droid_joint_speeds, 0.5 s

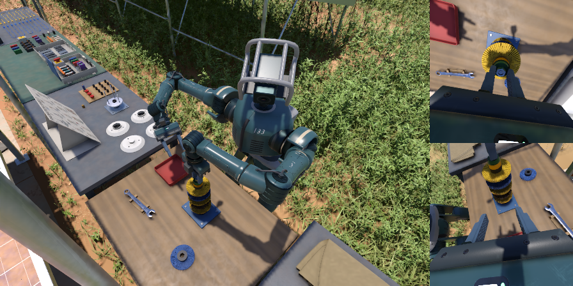R joints 113 81 -102 123 -48 58 -46, 374 -189 1025, 13 75 -65, 99 -17 0, 59. L joints 110 15 -88 92 -70 96 -102, 409 -4 1038, 0 -1 -100, 2 100 -1, 24. Torso joints 324. Base. Camera 748 479 1836, -47 -52 -72, -73 69 -2

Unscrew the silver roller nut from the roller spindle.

[0.00, 0.00, 0.00, 0.00, 0.00, 0.00, 0.00, 0.47, 0.00, 0.00, 0.00, 0.00, 0.00, 0.00, -0.01, 0.92, 0.000, 0.000, 0.000, 0.000]
